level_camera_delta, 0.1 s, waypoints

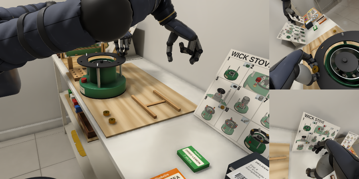R 162 217 695, 0 100 1, 99 0 -13, 56, tips 15 11 124, 24 82 125, 6 82 126, -10 40 66, -21 39 60. L -65 295 1024, 0 100 0, -59 0 81, 18, tips 15 -30 124, 23 -64 125, 6 -63 125, -10 -42 56, -22 -42 51. Base. Camera 479, 1 43 90, 100 -2 0

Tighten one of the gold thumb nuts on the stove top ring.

R500500500500501500500t500500500i500500500m500500500l500500500 L500500499500591501486t500487496i499506498m500506497r500499500l501501501 B500500500
